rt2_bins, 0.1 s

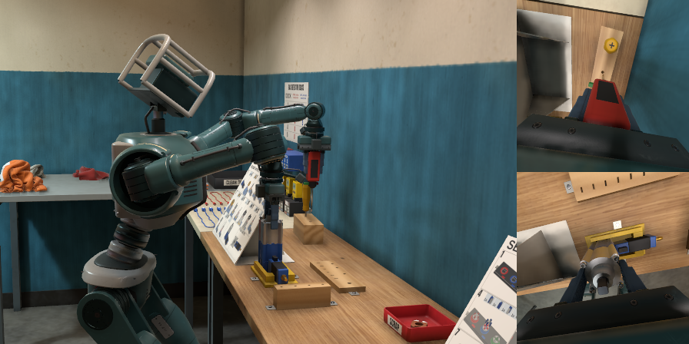R 348 59 153, 0 1 -100, 32 -95 -1, 57. L 473 452 256, -1 1 -100, 98 20 0, 42. Base. Camera 433 -1677 548, -7 99 -14, 100 7 2

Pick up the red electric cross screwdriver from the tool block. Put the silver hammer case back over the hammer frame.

0 128 128 128 128 128 128 147 128 128 128 128 128 128 181 128 128 128
